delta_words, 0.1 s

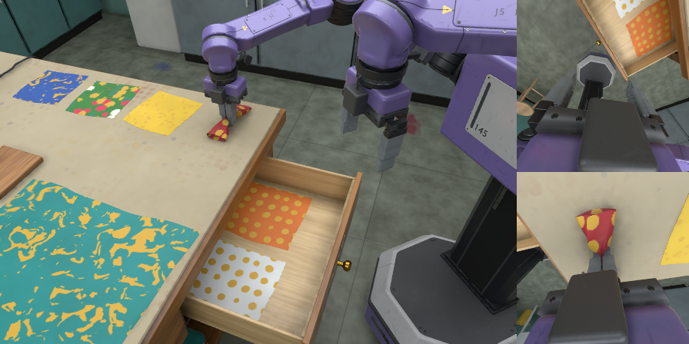R -104 634 829, 0 100 0, -91 0 42, 6. L 158 438 496, 0 100 0, -39 0 92, 94. Camera 1510, -3 71 71, 100 4 0

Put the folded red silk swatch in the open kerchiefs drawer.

R right 4 up 20 near 2 close 1 L right 0
